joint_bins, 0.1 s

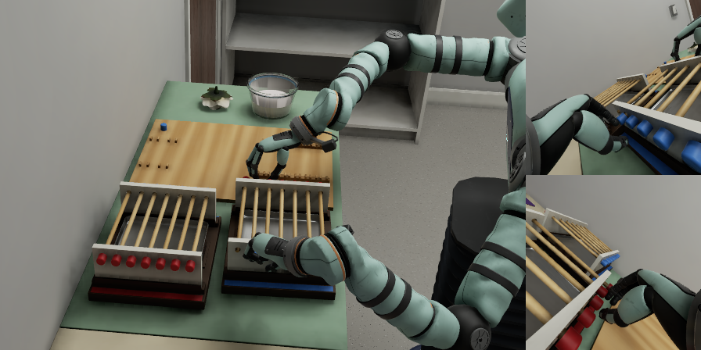R joints 103 18 -81 74 64 -65 100, 599 164 90, 18 23 -96, 93 27 24, 14, tips 13 26 105, 19 52 105, 6 53 105. L joints 25 42 32 99 97 -95 23, 535 430 92, 28 -39 -88, -94 9 -34, 12, tips 12 -22 105, 13 -56 105, 6 -37 62. Torso joints 195. Base. Camera 328 1361 890, 19 -82 -54, -97 -25 4

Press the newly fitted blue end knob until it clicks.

128 127 128 126 128 128 127 44 128 128 128 128 128 128 128 128 128 128 128 127 129 127 128 129 36 128 128 128 128 128 128 128 128 128 128 128 128 128
